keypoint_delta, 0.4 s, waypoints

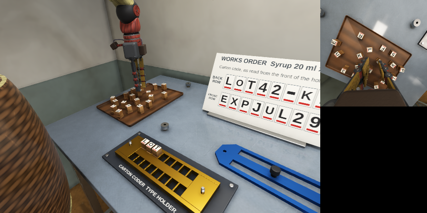R -115 276 698, 0 100 -2, -20 -2 -98, 30. Base. Camera 370, -4 49 87, 100 9 0

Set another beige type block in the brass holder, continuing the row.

R485508568494499504505500502 B500500500
